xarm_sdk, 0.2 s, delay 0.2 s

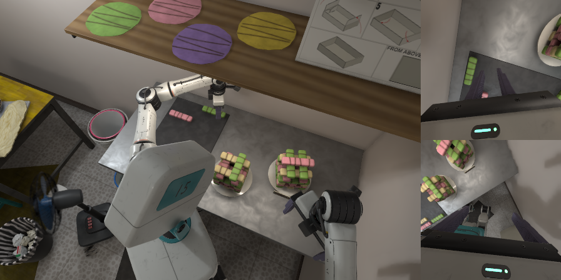R 383 -180 412, 0 0 -100, 0 -100 0, 128. L 462 477 133, -1 -1 -100, -43 -90 1, 37. Base. Camera 111 -200 1175, 20 46 -86, 89 -45 -3
right.set_servo_cartesian([383.5, -179.7, 411.7, -179.8, 0.1, 0.0])
right.set_gripper_position(850)
left.set_servo_cartesian([461.7, 476.6, 133.1, 179.3, 0.2, -25.2])
left.set_gripper_position(243)
base.move(0.0, 0.0, 0.0)

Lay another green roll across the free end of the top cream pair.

right.set_servo_cartesian([383.5, -179.6, 411.7, -179.8, 0.2, 0.0])
left.set_servo_cartesian([478.2, 549.5, 87.6, 179.6, -0.2, -46.1])
base.move(-0.1, 0.0, 0.0)
